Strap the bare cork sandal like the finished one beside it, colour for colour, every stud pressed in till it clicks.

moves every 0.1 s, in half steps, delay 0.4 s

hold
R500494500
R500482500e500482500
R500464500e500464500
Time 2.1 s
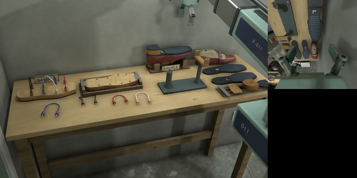C534 R565615562500600500474500596096e571562538

R500452500e500452500
R500454500e500454500
R500470500
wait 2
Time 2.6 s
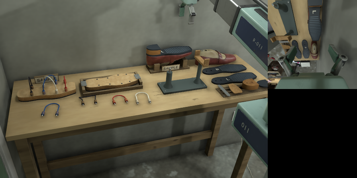C534 R565612562500600500474500596096e571558538

hold
R479498487500506500500
R454500473501512497500
R421502456501520495500
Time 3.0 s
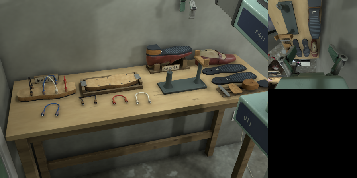C534 R565607562500600500474500596096e571554538

R399504441502528492500
R382506432501538490500
R373508425500544488500
R371510425499548487500
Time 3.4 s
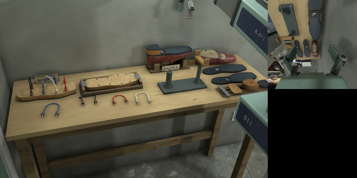C534 R559607559501600500478500598096e566554535

R374512427498550485500
R379514431498552485500
R384516436498552485500
R389518437497552488500
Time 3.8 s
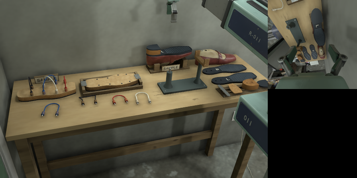C534 R541608548507600500500500600096e547555526

R396518440495552487500
R401520444495552487500
R404520447493552488500
R408522449493552488500
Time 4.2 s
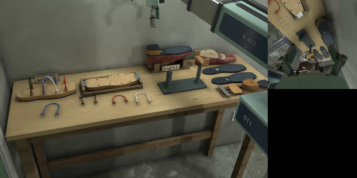C534 R522610538515599496527500596096e527558519

R414522451491552489500
R417524453490552490500
R421524456490554490500
R425526458490554490500
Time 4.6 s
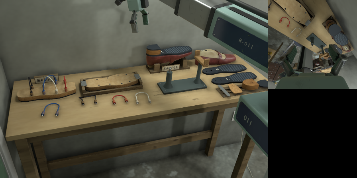C534 R507614529520597488553500585096e511561516

R427528462488554491500
R432530463488552491500
R436530465487552494500
R441534467487552494500
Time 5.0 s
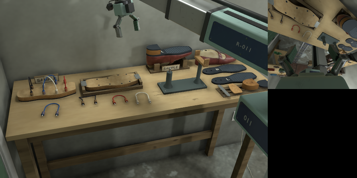C534 R494617522520595478575500567096e499565516

R448536470488550495500
R459538477489540497500
R470536485493526500500
R483528491
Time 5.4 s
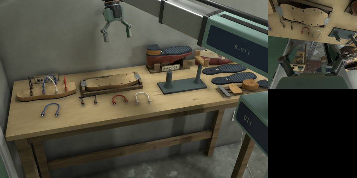C534 R484622517516593466590500543096e491571517

R491520496
R496510498500502500500
hold
R500502500
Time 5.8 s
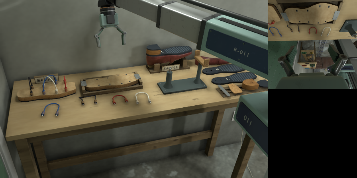C534 R479628514511591459596500527096e489576518

hold
hold
R486508487497502499495
R469518470495506499480
R445534449492508498500
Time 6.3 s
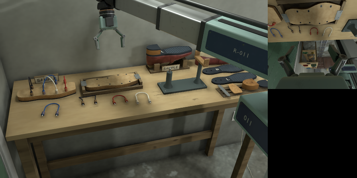C534 R478629513511591459597500526096e489578518

R427544434492510498473
R414552423492510498500
R407558415492510498487
R403560413493510500500
R402562411493510500488
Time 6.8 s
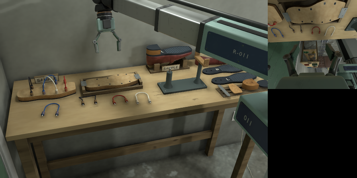C534 R473632509510589457597500523072e483582514

R402562411493510500500
R402562411493510500487
R405566412491508501500
R405566412491508501500
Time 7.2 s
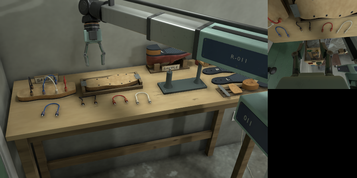C534 R459641496509587452598500518049e471591505

R410566416493508500500
R416564424493508500500
R427560434495508499500
R440556445496506500500
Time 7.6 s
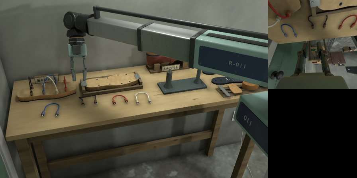C534 R444651482507585448599500513029e458601495

R455548459
R471540473498502501500
R484528484
R492518493
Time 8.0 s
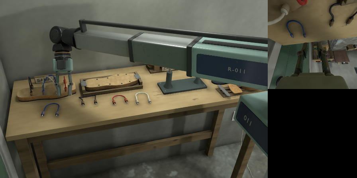C534 R431661470506583445600499509029e448610487

hold
R500504500
hold
hold
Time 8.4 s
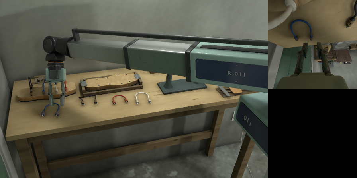C534 R426667466505583444600500508029e444615485

hold
R501518497500506500500
R501534495500510500500
R501542495
R501540497
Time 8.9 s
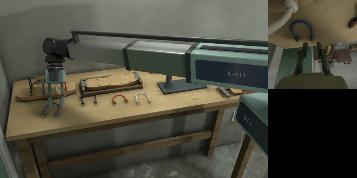C534 R426668466504583444600500508029e444616485

R500526500
hold
hold
R500504500500500500490
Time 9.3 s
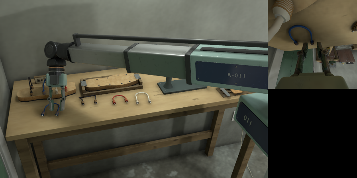C534 R426673465502583444600500504029e446621484

R500504500500500500490
R500504500500500500490
R500504500500500500477
hold
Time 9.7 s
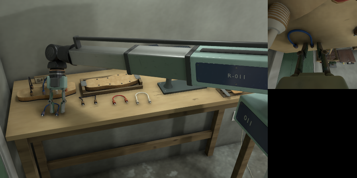C534 R426674465502583444600500504029e446622484

hold
hold
hold
hold
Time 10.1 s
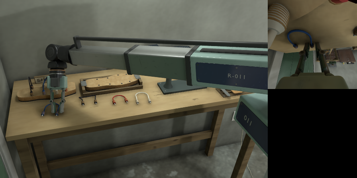C534 R426674465502583444600500504011e446622484

hold
R502482503503498501500
R508462507507496500500
R518442515517488502500
R530434524529480502500
R537440532537472504500
R544446537542470505500
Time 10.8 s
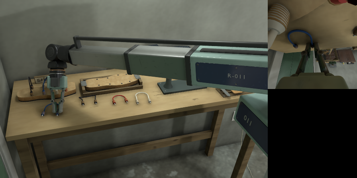C534 R426673466502583445600500504011e446620484

R549454541544468509500
R551460544544468509500
R555466547544468512500
R556470549542468513500
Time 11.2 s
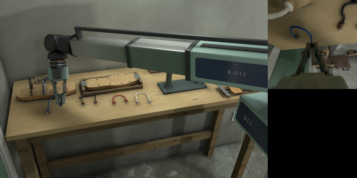C534 R432663470506591460599500516011e449607480

R559474549541468515500
R560476551541468518500
R561480553542468520500
R563482553540468521500
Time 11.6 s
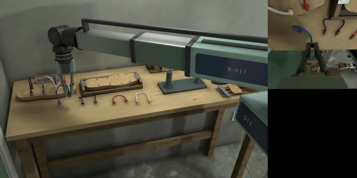C534 R440657477506598483594500533011e458599473

R563484553538468522500
R563486553539468524500
R563488553537468525500
R564490555537468527500
